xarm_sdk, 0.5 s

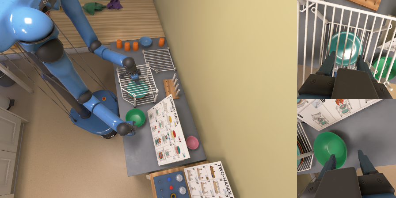R 410 -418 900, 27 27 -92, -4 -96 -29, 64. L 463 -81 995, 25 5 -97, 15 -99 -1, 61. Base. Camera 403 -724 1997, 11 43 -90, 99 -11 7
right.set_servo_cartesian([410.3, -418.1, 899.8, -162.4, -14.3, -7.0])
right.set_gripper_position(579)
left.set_servo_cartesian([463.4, -81.1, 994.5, -179.5, -14.7, 8.4])
left.set_gripper_position(553)
base.move(0.0, 0.0, 0.0)

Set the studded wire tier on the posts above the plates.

right.set_servo_cartesian([409.9, -417.3, 900.4, -162.4, -14.3, -7.0])
left.set_servo_cartesian([463.6, -83.7, 985.9, -179.8, -14.8, 8.4])
left.set_gripper_position(465)
base.move(0.0, 0.1, 0.0)
